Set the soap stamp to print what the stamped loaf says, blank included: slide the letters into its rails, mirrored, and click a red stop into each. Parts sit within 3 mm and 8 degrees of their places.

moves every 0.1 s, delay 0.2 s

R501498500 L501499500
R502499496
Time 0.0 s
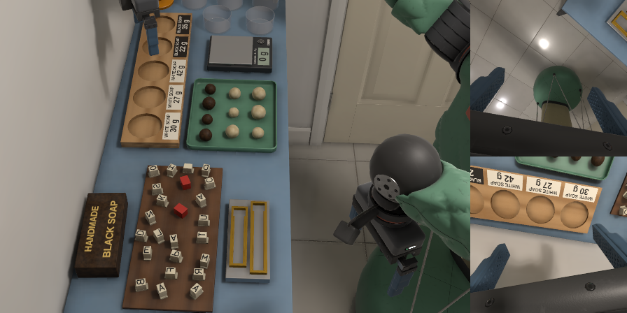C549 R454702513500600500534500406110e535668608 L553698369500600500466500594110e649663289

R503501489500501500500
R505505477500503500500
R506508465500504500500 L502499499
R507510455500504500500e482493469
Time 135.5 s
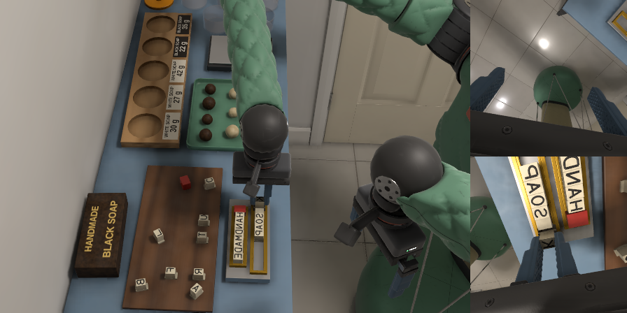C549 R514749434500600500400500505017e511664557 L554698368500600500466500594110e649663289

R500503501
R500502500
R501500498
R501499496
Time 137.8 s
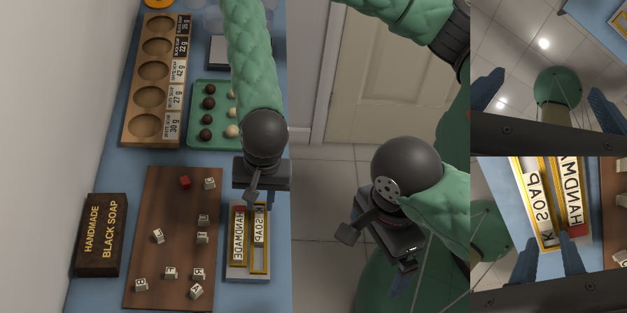C549 R514745430500600500401500512028e511662554 L554698368500600500466500594110e649663289

R485499512500546500500e504494506
R484498513500550500500e504492506
R484498514500553500500e504492505
R483498514500553501500e505491505
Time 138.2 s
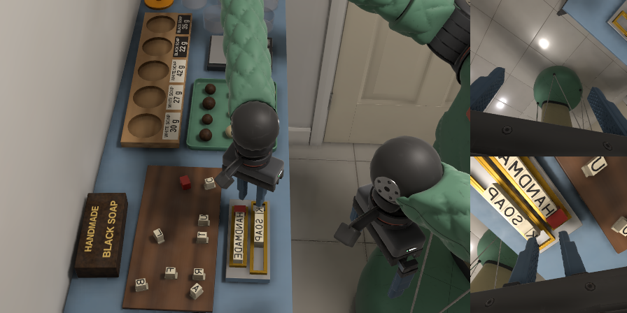C549 R508744434501600500423500564028e514658557 L553698368500600500466500594110e649663289

R484499514500553501500e505492503
R484499513500552500500e504492502
R484499513500552500500e504492501
R483498514500553500500e505491501
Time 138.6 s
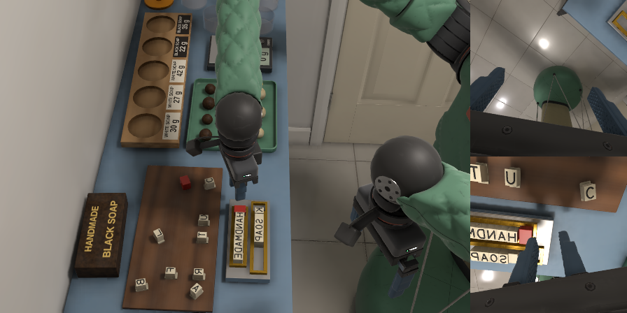C549 R501744440500600500490500600028e517653561 L554698368500600500466500594110e649663289

R484498514500552500500e505491500
R484498513500551500500e504490498
R485499512500548500500
R487500511500543500500
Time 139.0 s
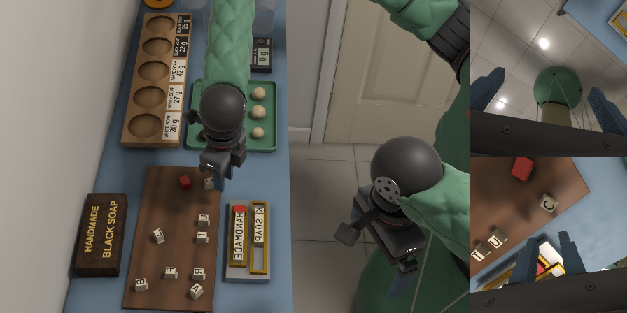C549 R494744445500600500562500578028e520647563 L554698368500600500466500594110e649663289

R491506509500532500500
R494511506500521500500
R497508503500510500500
hold
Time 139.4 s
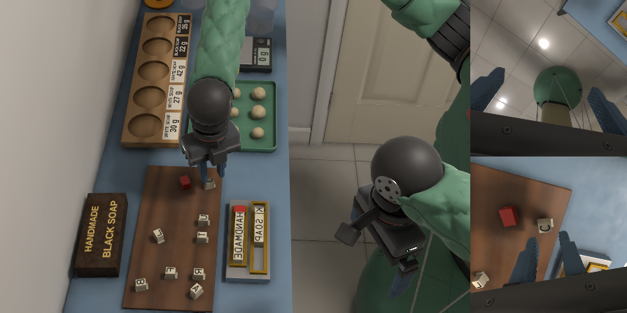C549 R489746449500600499594500533028e521645563 L554698368500600500466500594110e649663289

R501499502
hold
hold
hold
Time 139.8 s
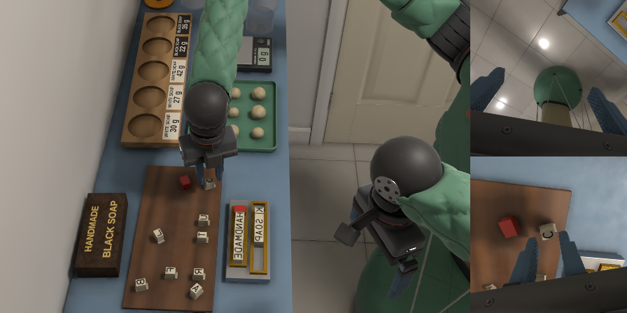C549 R488748449500600500596500528028e521645563 L554698368500600500466500594110e649663289

R500504501
R500509501
R500511501
R501510501
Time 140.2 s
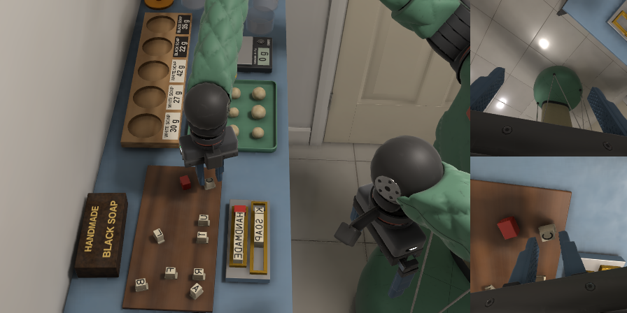C549 R488750449500600500596500528028e521646563 L554698368500600500466500594110e649663289

hold
R501501502500500501500
hold
R501498501500500500472
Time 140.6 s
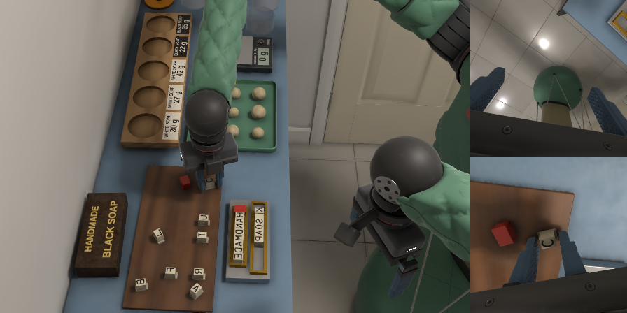C549 R488753450500600500596500528028e520647562 L553698368500600500466500594110e649663289

hold
hold
hold
hold
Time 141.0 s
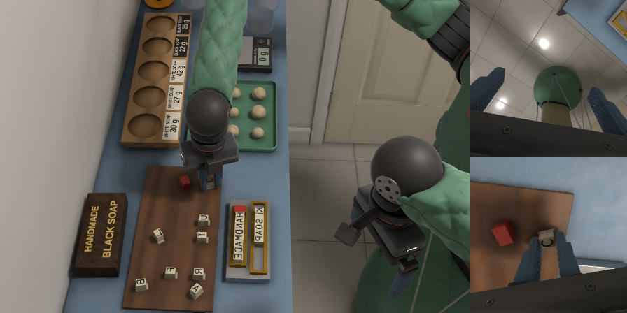C549 R488753450500600500596500528017e520647562 L554698368500600500466500594110e649663289

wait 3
R500486501
R501474501500499500500e504492498
R503471500500494500500
R506475499500486500500
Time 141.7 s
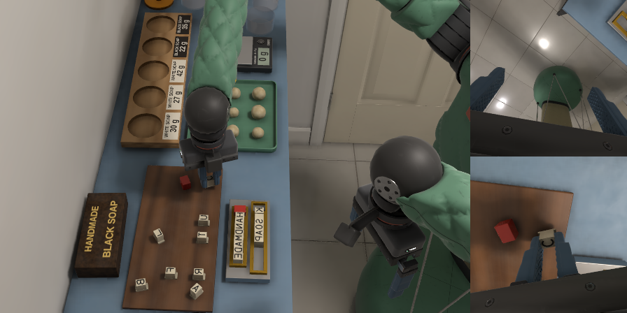C549 R488748449500600500596500529017e521645563 L553698368500600500466500594110e649663289

R509483497500474500500
R512491494500463500500
R515497493500454500500e491514495
R517498492500450500500e491514494
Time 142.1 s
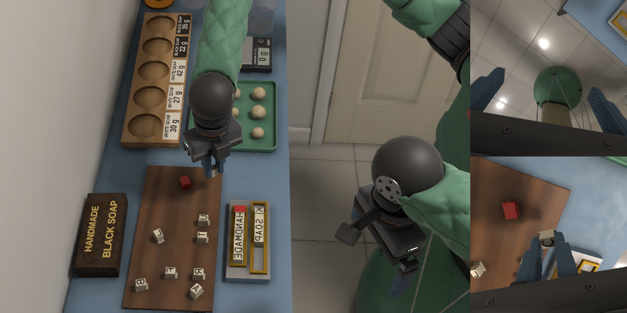C549 R491741448500600500584500554017e522644564 L554698368500600500466500594110e649663289

R518498492500449500500e490516494
R518499492500448500500e489518494
R517499492499448500500e490517494
R517499492499448500500e491515493
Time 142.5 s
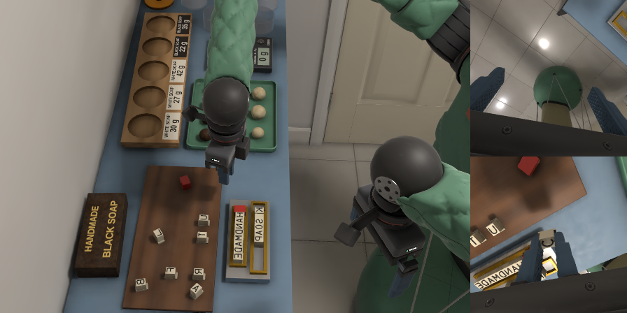C549 R498740444500600501525500597017e520649564 L554698368500600500466500594110e649663289

R517499492500448500500e490516492
R518499492500447500500e490516490
R518499492500448500500e491515490
R518499492500448500500e491515490
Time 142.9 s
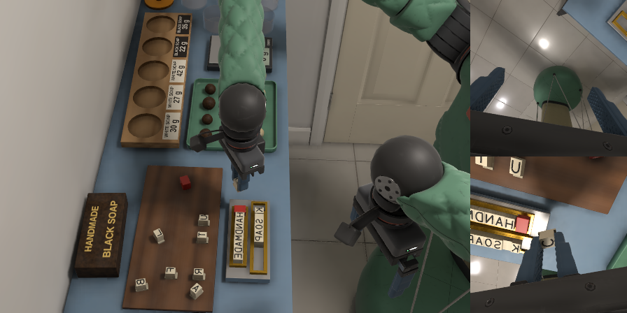C549 R506740439500600500442500582017e516655562 L554698368500600500466500594110e649663289

R517499492500451500500e491516490
R514499494500458499500e493512491
R511501496500468499500
R507503497500479500500
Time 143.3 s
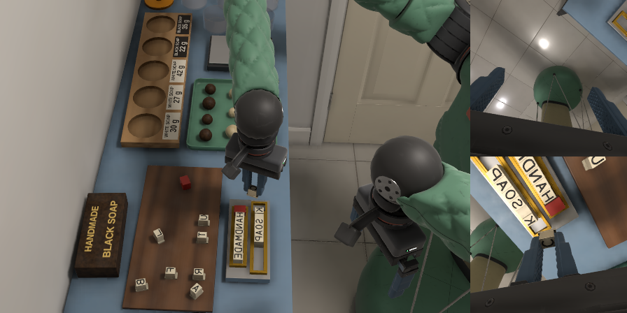C549 R512741435500600500403500525017e513660559 L554698368500600500466500594110e649663289

R504507499499490500500
R502508501
R501506502
R501502501500500500500
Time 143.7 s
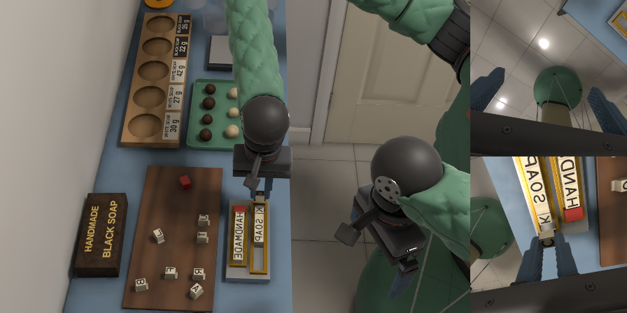C549 R514743434500600500400500506017e512663559 L554698368500600500466500594110e649663289

hold
hold
hold
R500501502
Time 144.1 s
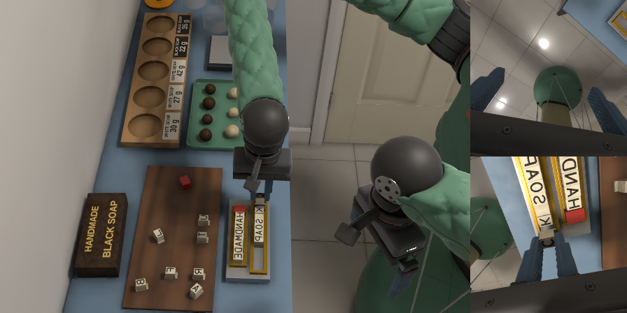C549 R514744434500600500400500506017e512663558 L554698368500600500466500594110e649663289

R500503502
R500504501
R501504501
R501505501
R500505501
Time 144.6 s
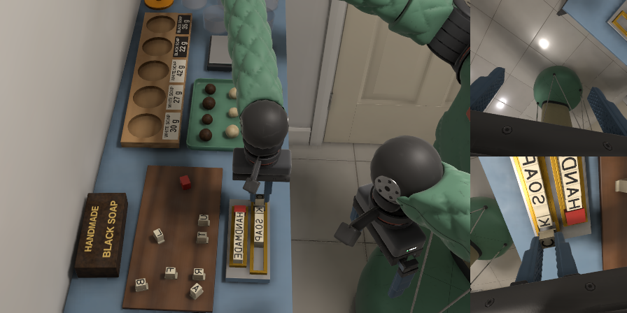C549 R514746434500600500400500506017e511664558 L554698368500600500466500594110e649663289

R500504501
R501504501
R501505501
R500504501
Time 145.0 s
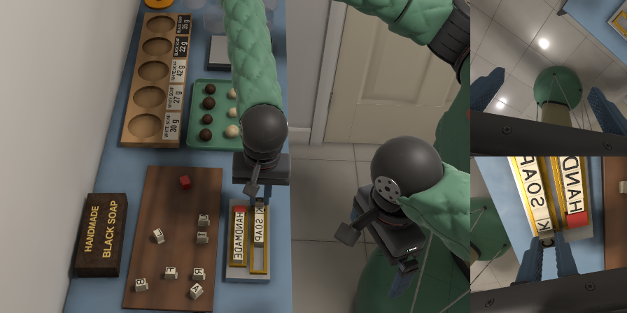C549 R514749434500600500400500506017e511665558 L554698368500600500466500594110e649663289

R500502500
R501501499
R501500497
R501499496
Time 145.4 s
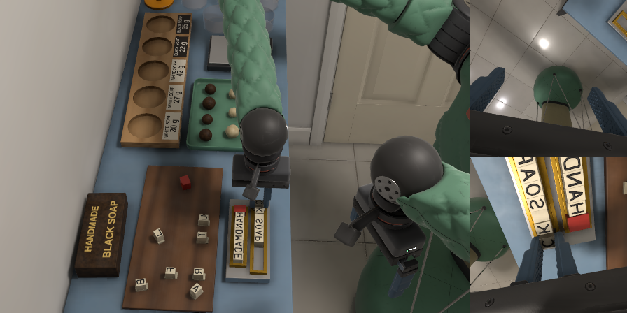C549 R514750434500600500400500506017e510666557 L554698368500600500466500594110e649663289

R500499495
R500499495
R500499495
R501499495
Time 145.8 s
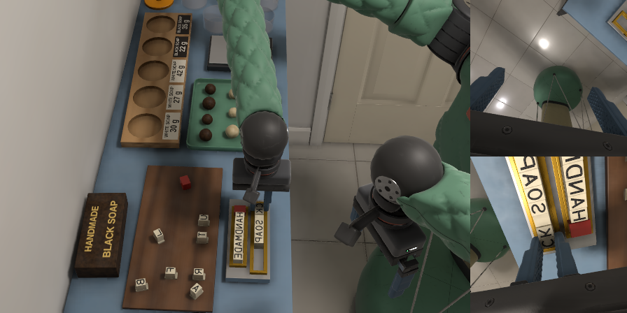C549 R514750432500600500400500506017e510666555 L554698368500600500466500594110e649663289

R501499496500500500511
hold
R500499500
Re499500495
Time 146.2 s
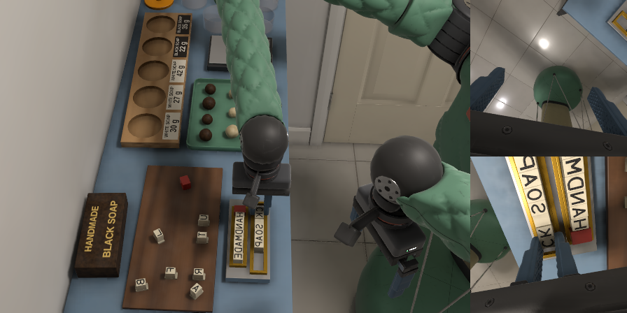C549 R514750430500600500400500506017e509666552 L554698368500600500466500594110e649663289

hold
hold
hold
hold
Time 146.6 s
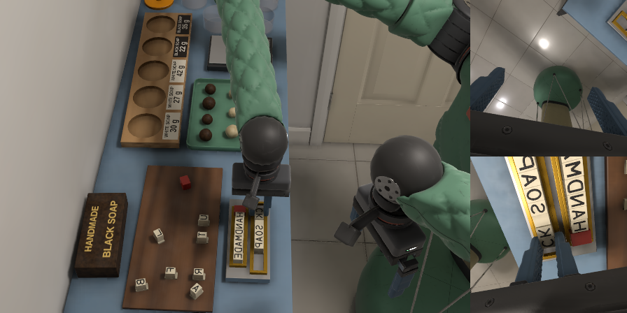C549 R514751429500600500400500506028e510665552 L554698368500600500466500594110e649663289

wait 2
R501489501
R500480501500501500500
R498481497500506500500
R495489492500513500500
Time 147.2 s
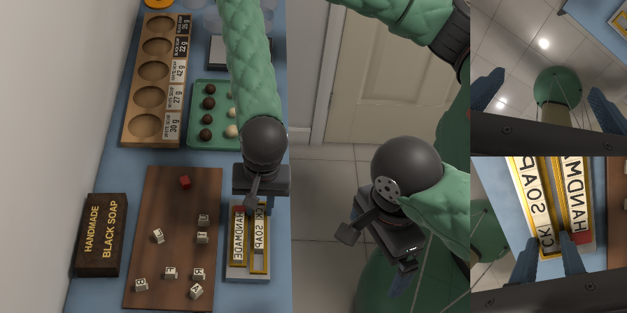C549 R514748429500600500400500506028e510664553 L553698368500600500466500594110e649663289

R490495484500524500500
R484498477500534501500e499493471
R481499471500542501500e500490464
R480498468500547500500e500492461
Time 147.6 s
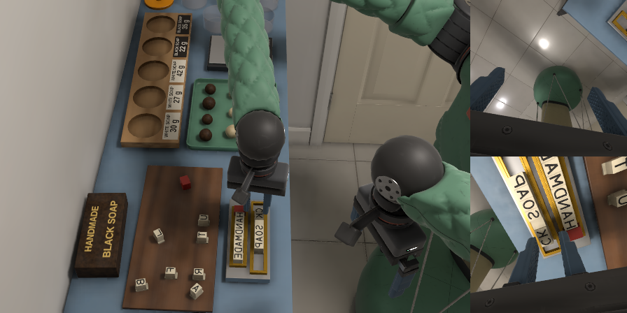C549 R510744424500600500405500532028e510660546 L554698368500600500466500594110e649663289

R479498467500549500500
R478499467499550501500
R479498468499549501500
R478498468500550501500e504495457
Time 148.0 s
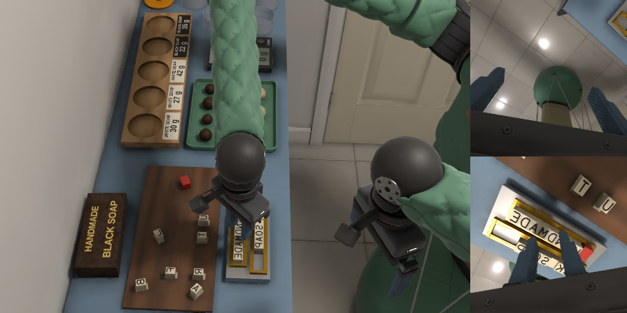C549 R502744412501600501440500580028e511657534 L554698368500600500466500594110e649663289

R479498467500549501500e505495455
R479498467499548501500e506497456
R481499470499545500500
R483500475500539500500
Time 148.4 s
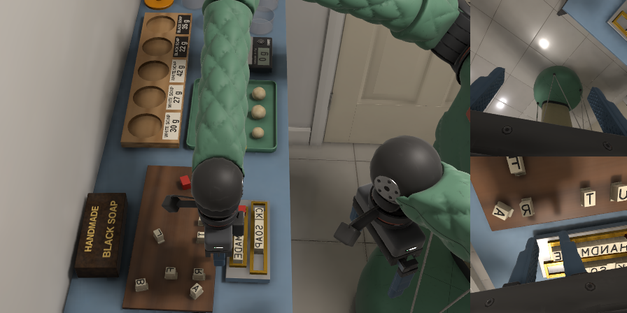C549 R491744396500600500518500598028e513652514 L554698368500600500466500594110e649663289

R487505482500530501500
R492511489500519501500
R497508496499509500500
R499502500
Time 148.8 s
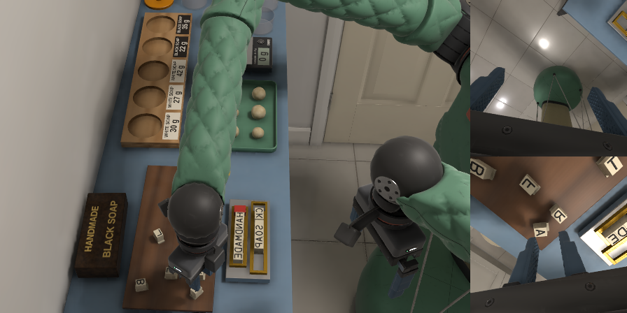C549 R484745387500600501562499579028e515652505 L553698368500600500466500594110e649663289

hold
R501499501
R501499501
hold
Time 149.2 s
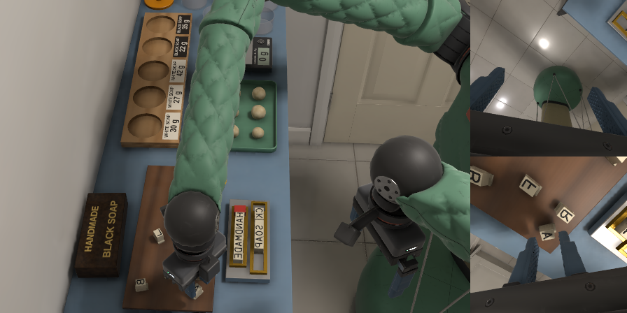C549 R483748385500600500568500573028e514653503 L554698368500600500466500594110e649663289

R500501501
R500506501
R500510501
R500510501
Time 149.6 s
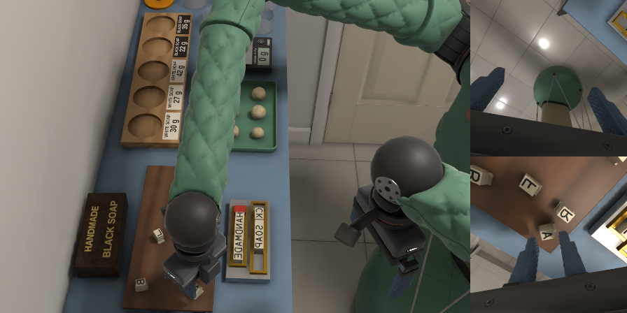C549 R483749385500600500568500574028e514654502 L554698368500600500466500594110e649663289

R501507501
hold
hold
R500498501500500500472
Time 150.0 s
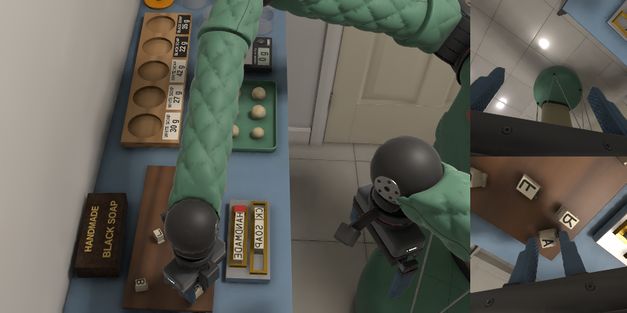C549 R483753385500600500568500574028e513655502 L553698368500600500466500594110e649663289

hold
hold
hold
hold
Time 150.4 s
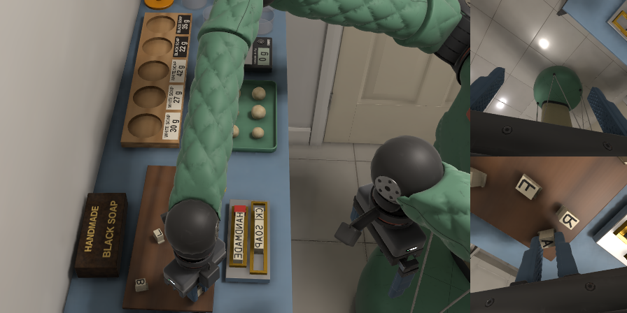C549 R483753385500600500568500574017e513656502 L554698368500600500466500594110e649663289

hold
R501486502
R502473502500499501500
R504468506500494501500
R507474512500487500500
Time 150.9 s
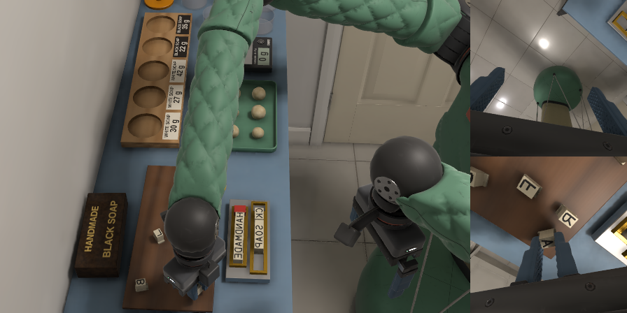C549 R483748385500600500567500574017e514653503 L553698368500600500466500594110e649663289

R511483521500476499500
R516491528500465499500e493505525
R519496534500458500500e492507531
R523497538500453500500e491510535
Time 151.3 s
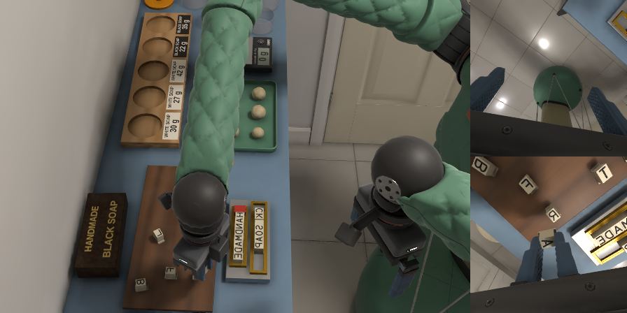C549 R488741393500600500539500592017e514651513 L554698368500600500466500594110e649663289

R524499540500450500500e491514537
R523499539500451500500e492515536
R523499539501450500500e493516536
R523498539501450499500e494516535
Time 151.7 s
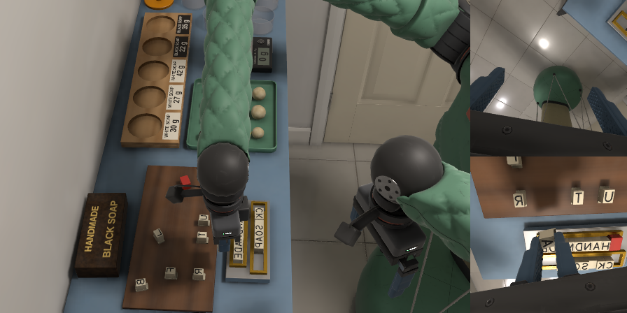C549 R498741408499600500470500595017e512653531 L554698368500600500466500594110e649663289

R523500539501450499500e495518536
R523499539500452499500e497517535
R522499536500455500500e499514532
R518499531500461500500
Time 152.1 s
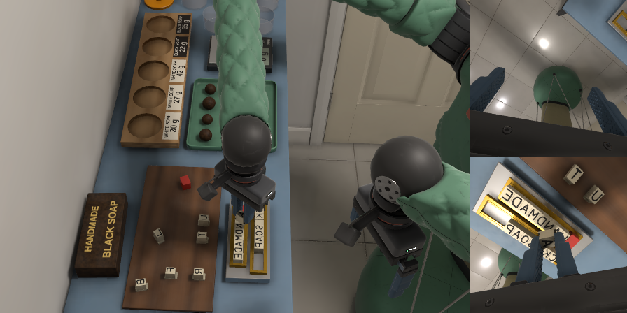C549 R508741424500600500414500551017e511658548 L554698368500600500466500594110e649663289

R514502523501471499500
R509504515501481499500
R505507507500490500500
R502509503
